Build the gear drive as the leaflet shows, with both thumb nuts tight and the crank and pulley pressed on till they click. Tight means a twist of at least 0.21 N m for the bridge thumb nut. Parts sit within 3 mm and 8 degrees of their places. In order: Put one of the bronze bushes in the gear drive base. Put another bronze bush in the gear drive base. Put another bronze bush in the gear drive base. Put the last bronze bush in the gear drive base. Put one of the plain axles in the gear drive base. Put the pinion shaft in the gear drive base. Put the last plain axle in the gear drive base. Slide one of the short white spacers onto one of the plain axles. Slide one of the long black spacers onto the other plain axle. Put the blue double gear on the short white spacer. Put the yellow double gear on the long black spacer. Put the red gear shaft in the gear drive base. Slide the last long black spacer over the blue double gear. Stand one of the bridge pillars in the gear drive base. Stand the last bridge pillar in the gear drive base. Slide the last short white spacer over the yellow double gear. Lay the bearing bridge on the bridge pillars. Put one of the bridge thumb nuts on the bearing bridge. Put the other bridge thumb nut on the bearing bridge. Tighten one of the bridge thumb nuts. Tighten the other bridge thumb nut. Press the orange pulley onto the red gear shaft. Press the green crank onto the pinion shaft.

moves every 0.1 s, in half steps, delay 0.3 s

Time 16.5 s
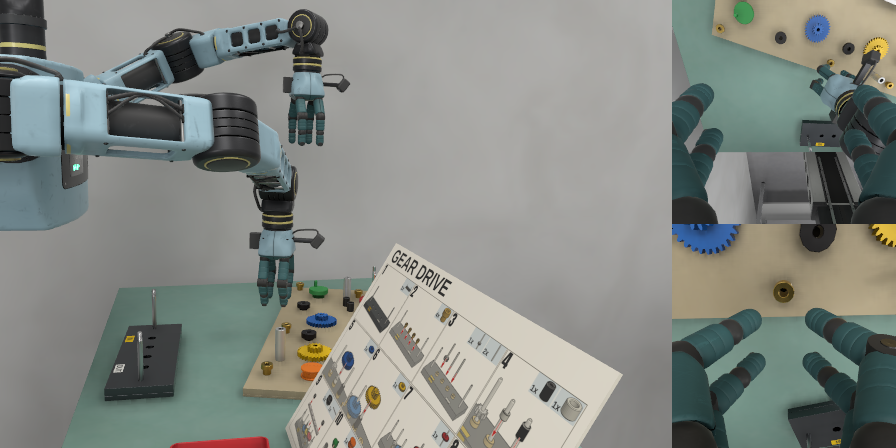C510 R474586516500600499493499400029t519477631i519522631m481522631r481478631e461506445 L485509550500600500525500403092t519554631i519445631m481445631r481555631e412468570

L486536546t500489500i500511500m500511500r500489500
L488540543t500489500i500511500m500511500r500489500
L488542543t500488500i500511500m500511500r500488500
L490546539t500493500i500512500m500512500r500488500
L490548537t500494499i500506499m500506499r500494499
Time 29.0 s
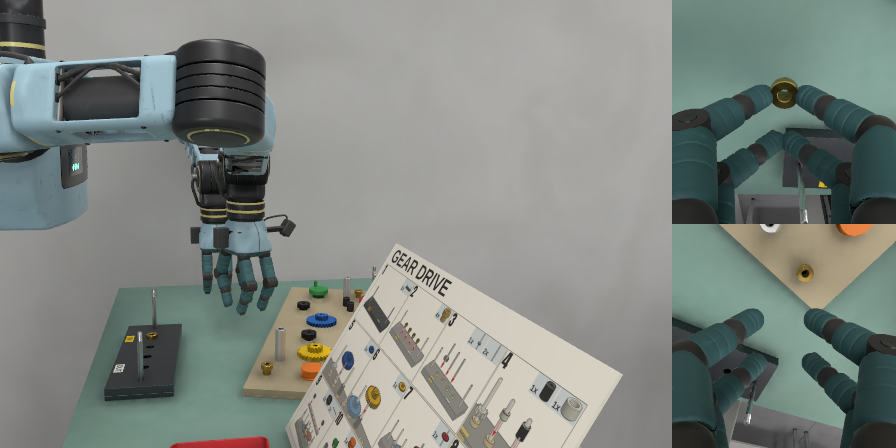C510 R466572469500600500563500422026t519479631i519521631m481521631r481478631e470495396 L444583523501600501525501403013t519515630i519485630m481493628r481505628e410498582

L421518353
L427528361e573558359
L446542398e546554389
L465552440
L484540477
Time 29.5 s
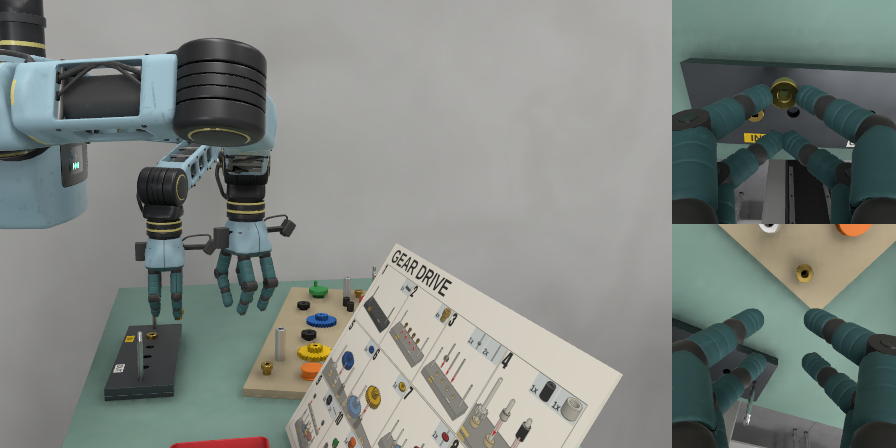C510 R466572469500600500563500422026t519479631i519521631m481521631r481478631e470494396 L426585489500600501525501403013t519515630i519485630m481493628r481505628e432505560

hold
L497506501
hold
hold
hold
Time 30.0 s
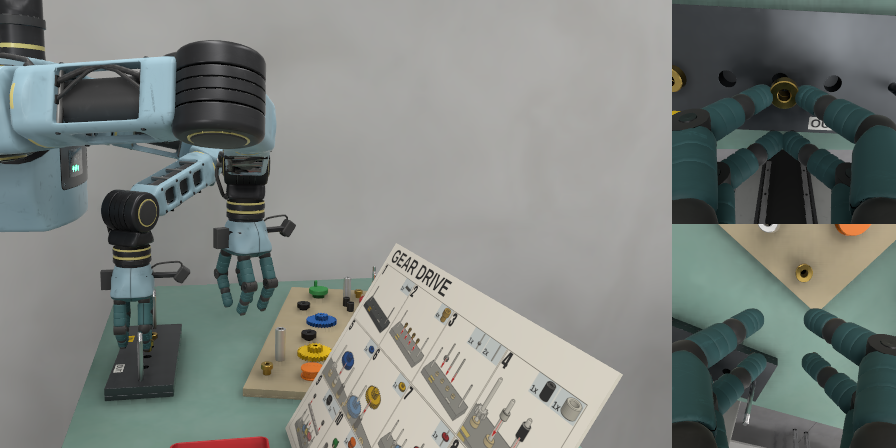C510 R466572468500600500563500422026t519479631i519521631m481521631r481478631e470495395 L419593475500600501525501403013t519515630i519485630m481493628r481505628e438514544

hold
R496500502 L497500501
R498500503 L499502502
hold
hold
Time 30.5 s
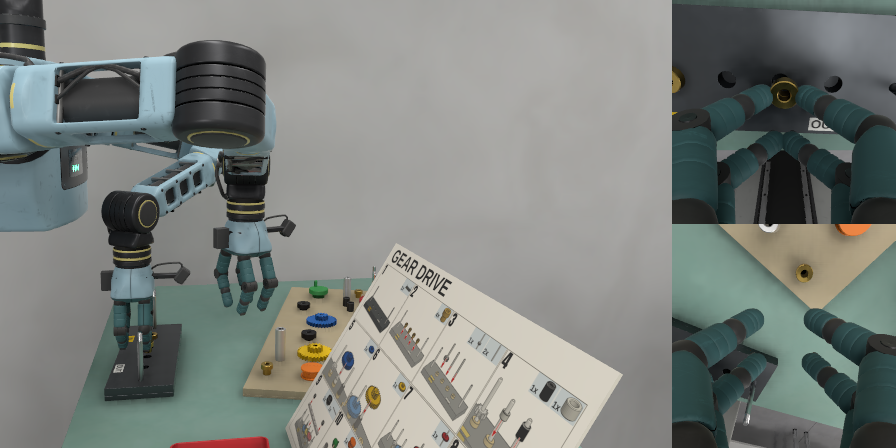C510 R466572468500600500563500422026t519479631i519521631m481521631r481478631e470495395 L419594475500600500525500403013t519515630i519485630m481493628r481505628e438514544

R497498501
hold
L497498501
L496502502
L493506503
L493510503
L496510502
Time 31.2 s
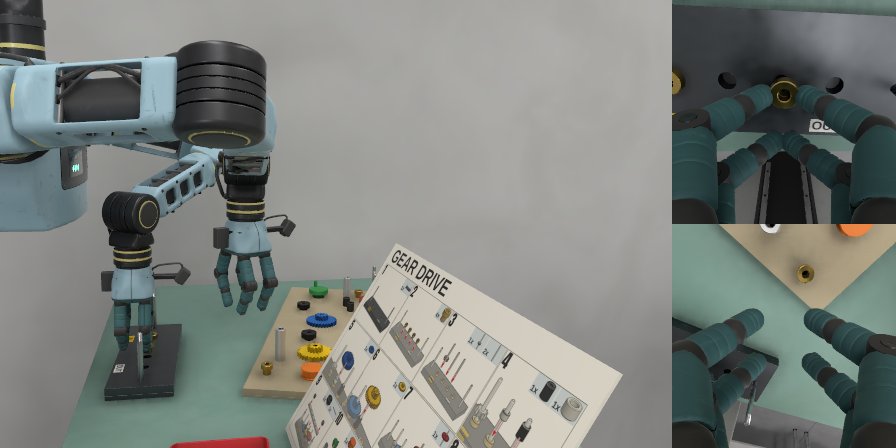C510 R466572469500600500563500422026t519479631i519521631m481521631r481478631e470495396 L419594476500600500525500403013t519515630i519485630m481493628r481505628e438514545

L497510501
L497508501
L497506501
hold
hold
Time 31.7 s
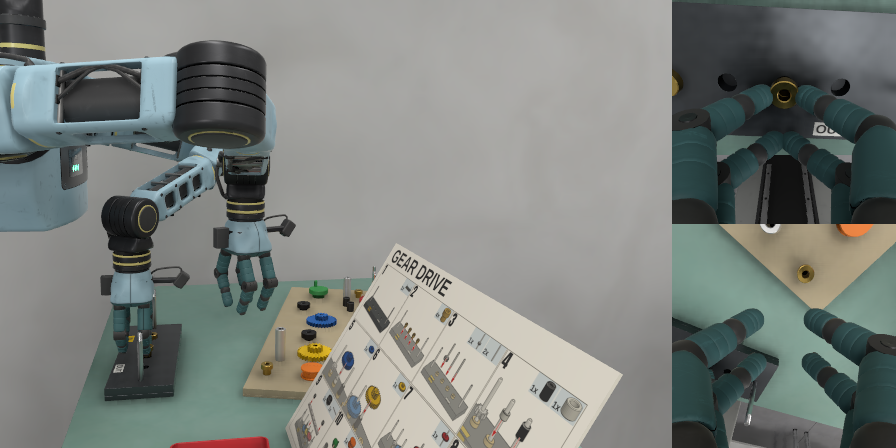C510 R466572469500600500563500422026t519479631i519521631m481521631r481478631e470495396 L418596476500600500525500403013t519515630i519485630m481493628r481505628e438515545

hold
R497484519500484500500t500499499i500501500m500501500r500499500 L498502499
R498470542500464500500 L498506499502500501500t500493498i500512496m500505498r500495498
R498466574500436500500t500499500e507486568 Lt500498499i500504498m500502499r500498499
R500478597500416500500e506492591 Lt500501500i500499500m500499500r500501500
R499494613500404500500 Lt500503500i500497500m500497500r500503500
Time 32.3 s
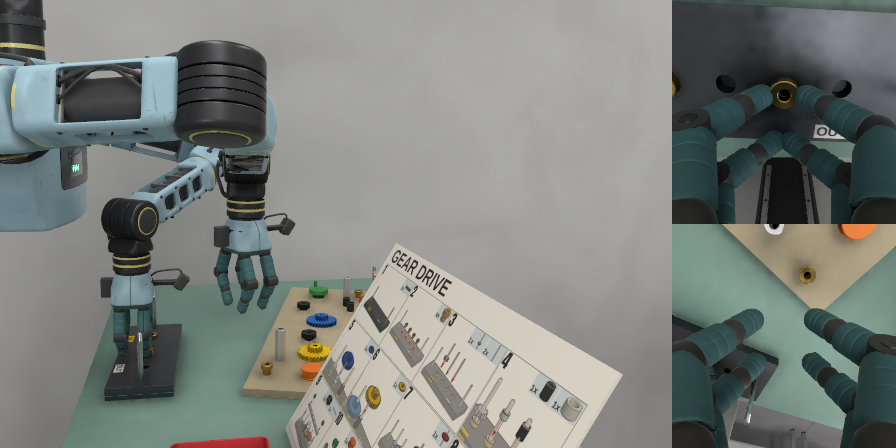C510 R466572469500600500564500423027t519479631i519521631m481522631r481478631e470495396 L418597476500600500525500403013t519515630i519485630m481493628r481505628e438515545

R498508617501400498500 Lt500505500i500495500m500495500r500505500
R498526617503398499500 Lt500506500i500495500m500491501r500511502
R497542611503402499500 L497494501m500489502r500512502
R497558590503420499500 L497464501m500491502r500510502
R498564564504444498500 L498430499498500499500r500507501
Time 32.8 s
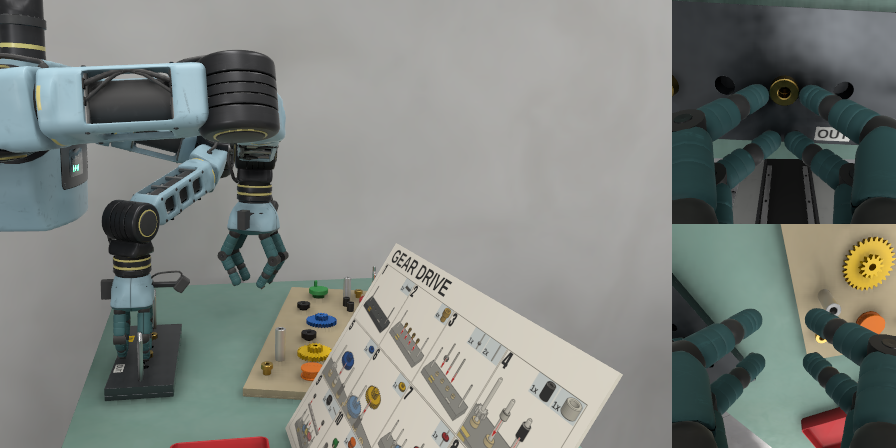C510 R466568492500600499598500480028t519478631i519522631m481522631r481477631e471494416 L418597476499600501525501403022t519519630i519481631m481489628r481509628e438516544

R499550533504470498500 L498406499t500500501i500499500m500496501r500504501
L498404499
L498432499
hold
L498490499
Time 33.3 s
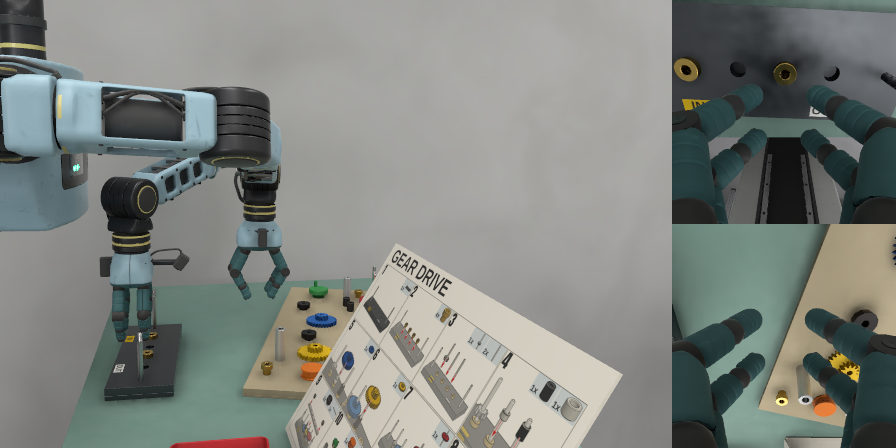C510 R466579508499600499596501527028t519478631i519522631m481522631r481477631e467503434 L418586476500600500525500403029t519523631i519478631m481479631r481521630e438511546

hold
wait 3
L498500496
hold
hold
hold
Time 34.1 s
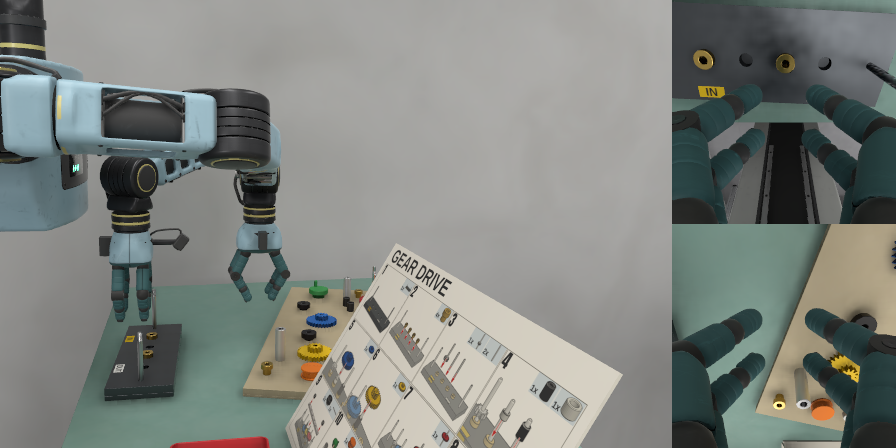C510 R466580508500600500596500527028t519478631i519522631m481522631r481477631e467504434 L418579476500600500525500403029t519522631i519477631m481478631r481522631e438507547

B500500499
L498498499 B500501492
B499503479
B499505464
R498498496 B498507450
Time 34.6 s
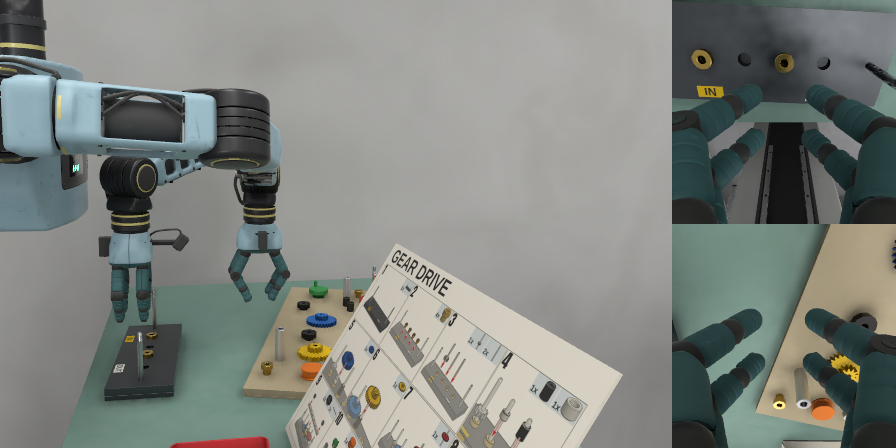C510 R466580508500600500596500527028t519478631i519522631m481522631r481477631e467504434 L418580476500600500525500403029t519522631i519477631m481478631r481522631e438507547

B498508439
B498510431
B498511426
B497511424
B498510426
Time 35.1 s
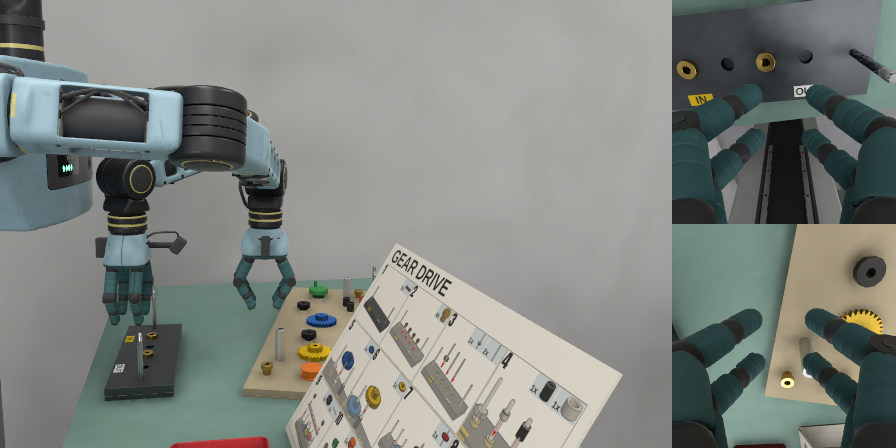C510 R471580494500600500599500511028t519478631i519522631m481522631r481477631e461504423 L418579471500600500508500400029t519522631i519477631m481478631r481522631e448507539

B498509431
L498500499 B498508440
B498506452
B499505466
B500503481
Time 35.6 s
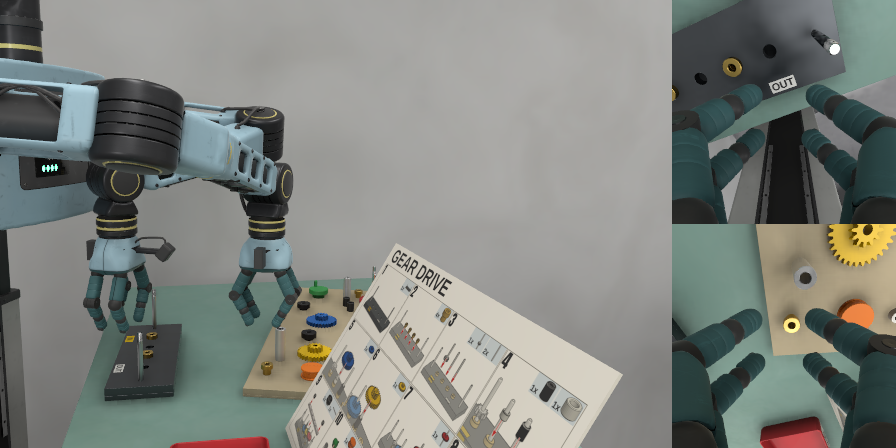C510 R474580474500600500599500487028t519478631i519522631m481522631r481477631e445504406 L417579464500600500484500401029t519522631i519477631m481478631r481522631e464507521

R499500502
hold
hold
hold
R499544494
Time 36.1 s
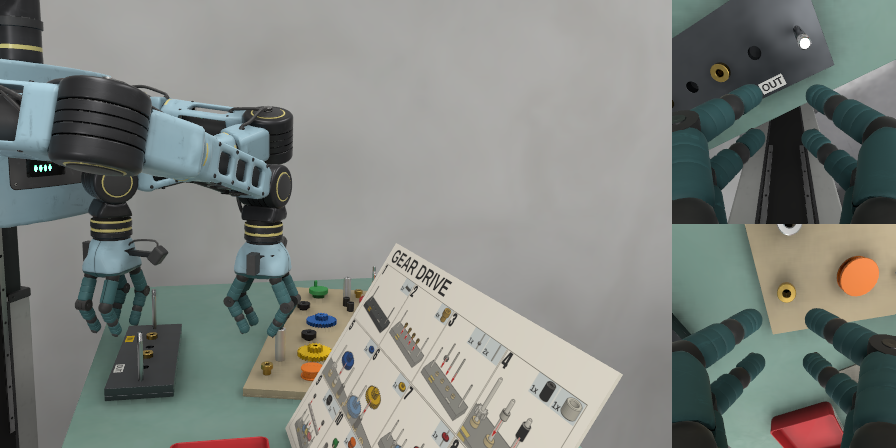C510 R474580465500600500597500476028t519478631i519522631m481522631r481477631e438504400 L416579461500600500474500404029t519522631i519477631m481478631r481522631e469507513

R501584491
R500590490
R499562494
R498538499
R497532501t500505500i500496500m500496500r500505500
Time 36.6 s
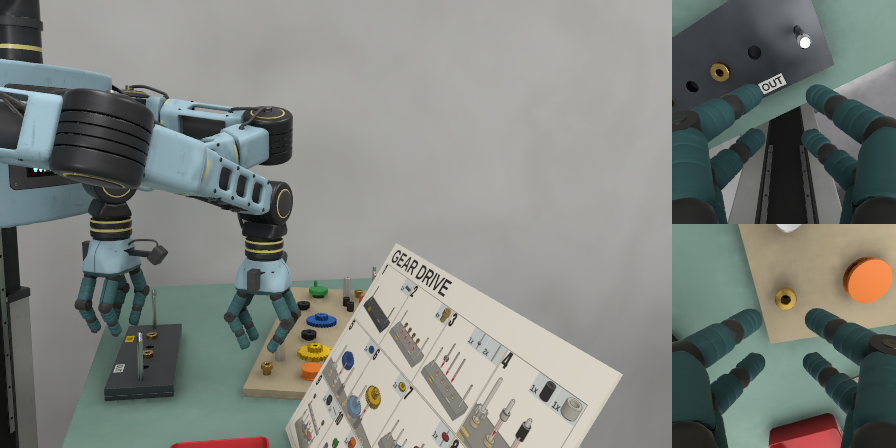C510 R474588464500600500597500476028t519478631i519522631m481522631r481477631e438507401 L416579461500600500474500403029t519522631i519477631m481478631r481522631e468507513

R497524501
R497516501t500505500i500496500m500496500
R498506499t500505500i500496500m500496500r500505500
Ri500496500m500496500
Rt500501500i500499500m500499500r500501500
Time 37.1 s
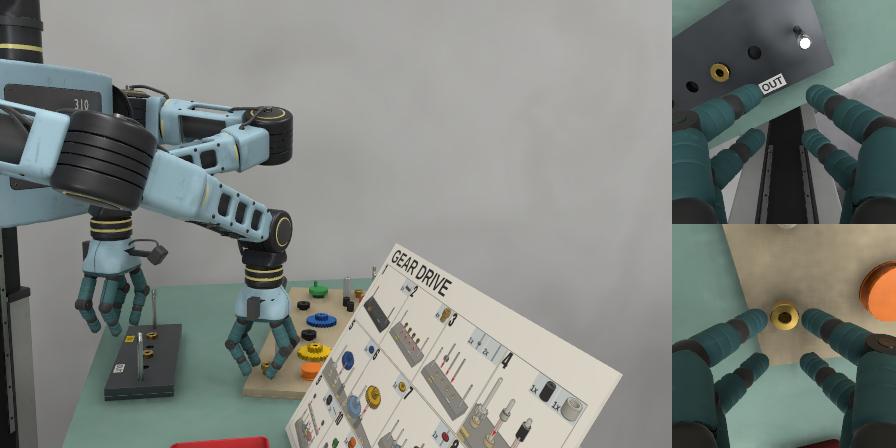C510 R474597464500600500597500476022t519481631i519520631m481520631r481480631e437513403 L416579461500600500474500403029t519522631i519477631m481478631r481522631e468507513

Rt500504498i500493498m500495498r500505498
Rt500508496i500487495m500489496r500511495
Rt500510495i500484493m500486494r500514494
Rm500490496r500510496
Rt500510497i500484494m500494498r500506498
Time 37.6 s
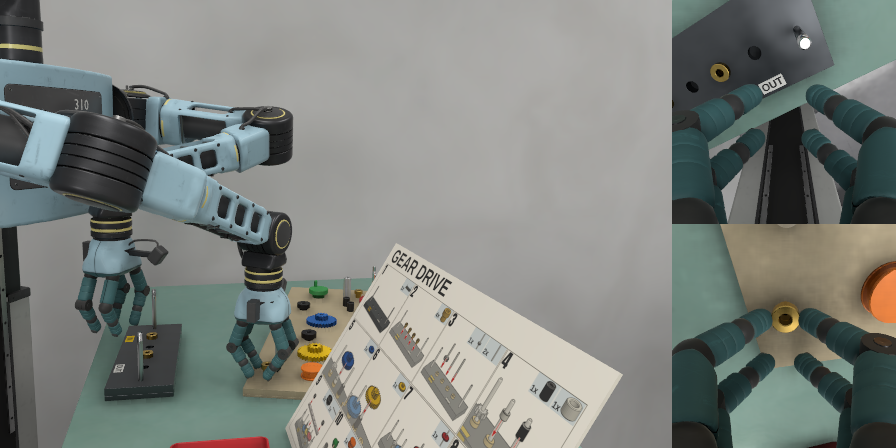C510 R474598464500600500597500476017t519485631i519517631m481516630r481485631e437513403 L416579461500600500474500403029t519522631i519477631m481478631r481522631e468507513

R497496501
R498486499 L497496501
R499460497 L497482501
R498428492 L504464505500498500500
R495390475 L537454527500486500500
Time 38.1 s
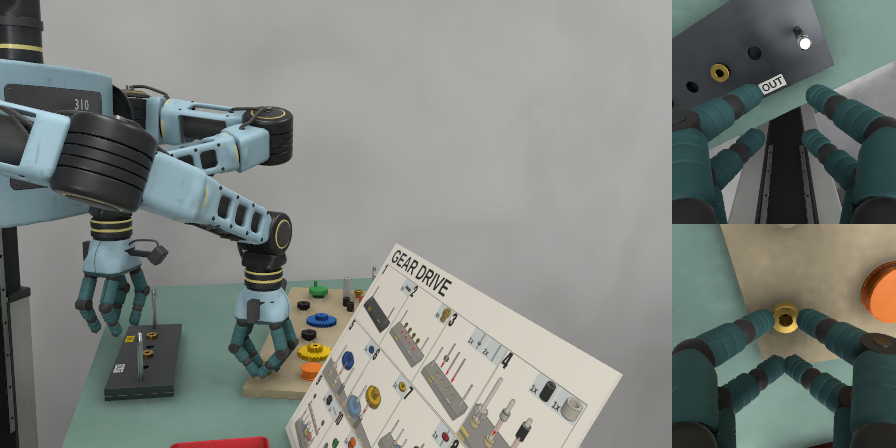C510 R474598464500600500597500476014t518486630i519516631m481507628r481494627e437513403 L416579461500600500474500403029t519522631i519477631m481478631r481522631e468507513

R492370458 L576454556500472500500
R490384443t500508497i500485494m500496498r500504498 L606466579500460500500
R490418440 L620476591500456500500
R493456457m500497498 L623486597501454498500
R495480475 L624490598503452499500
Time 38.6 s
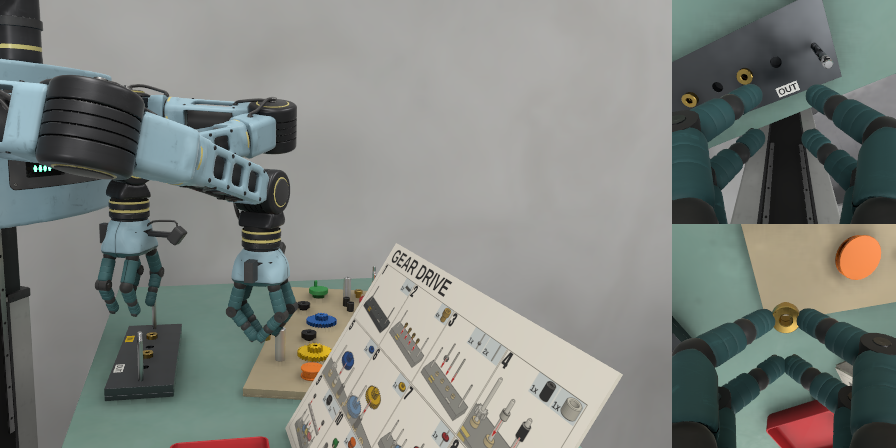C510 R474578459501600501597499476014t518487630i519516631m481507628r481494627e437504396 L424572467500600500483500401029t519522631i519477631m481478631r481522631e470503522

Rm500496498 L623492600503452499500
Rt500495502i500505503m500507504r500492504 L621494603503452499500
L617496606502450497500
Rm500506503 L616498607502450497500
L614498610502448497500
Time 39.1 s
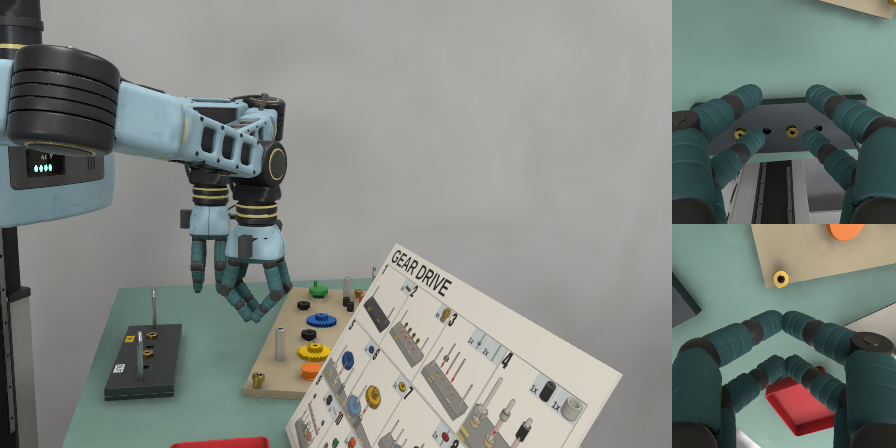C510 R473570452500600501597500476000t518493628i519506627m481507627r481494627e434498387 L448569485499600499515499401029t519522631i519477631m481478631r481522631e460499559

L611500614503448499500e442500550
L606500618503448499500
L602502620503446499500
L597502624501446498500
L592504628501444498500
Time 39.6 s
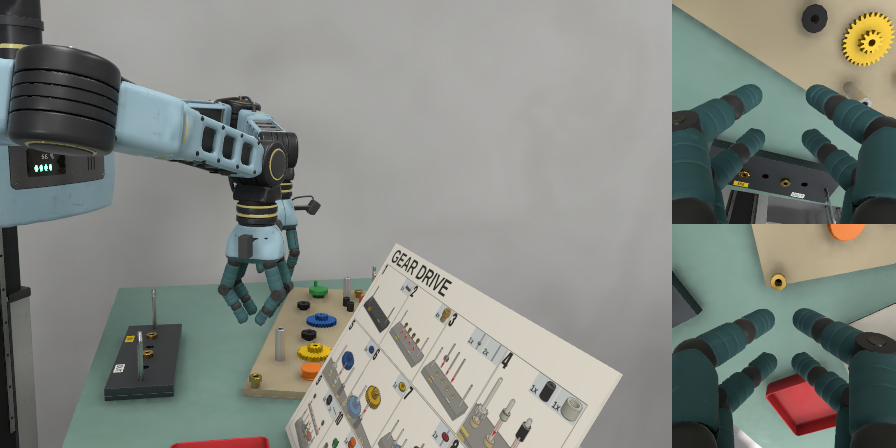C510 R473570452500600500597500476012t518486631i519514631m481514631r481487631e434498387 L476568511499600499553500415029t519522631i519477631m481478631r481522631e444500578

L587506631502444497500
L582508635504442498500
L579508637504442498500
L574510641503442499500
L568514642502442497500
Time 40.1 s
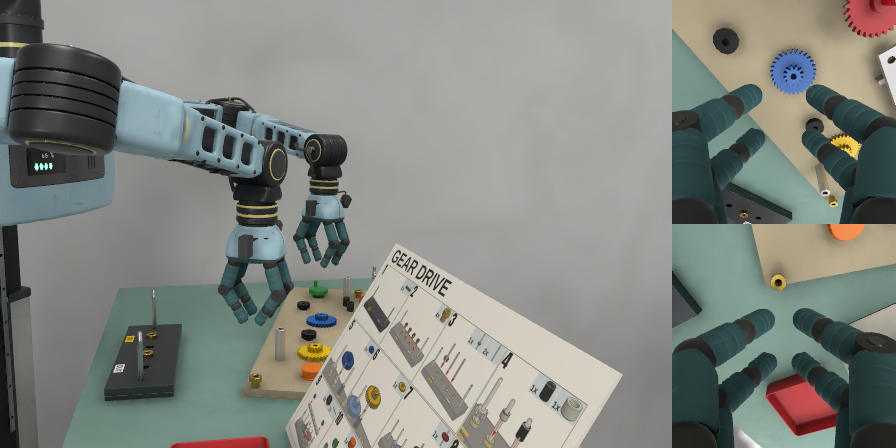C510 R473571452500600500597500476012t518486631i519514631m481514631r481487631e435498387 L497569537499600499582500443029t519522631i519477631m481478631r481522631e437501583

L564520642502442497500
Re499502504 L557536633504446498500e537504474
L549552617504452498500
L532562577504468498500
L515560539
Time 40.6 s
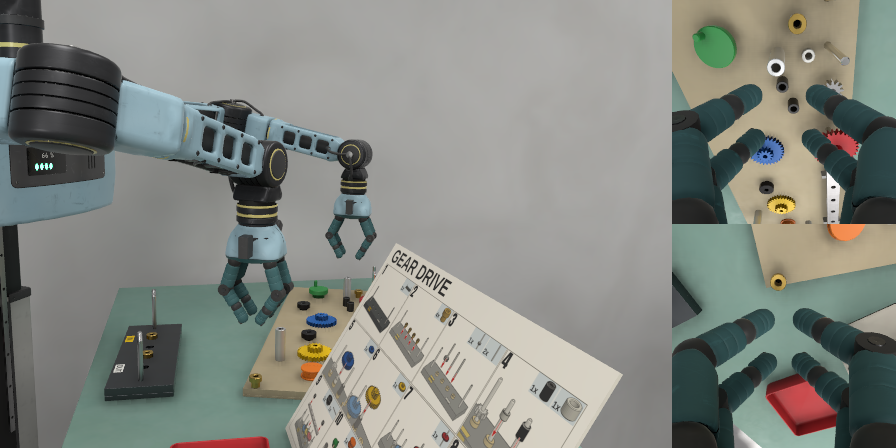C510 R473571452500600500597500476012t518486631i519514631m481514631r481487631e434498387 L513573568500600498599500483029t519522631i519477631m481478631r481522631e438502582

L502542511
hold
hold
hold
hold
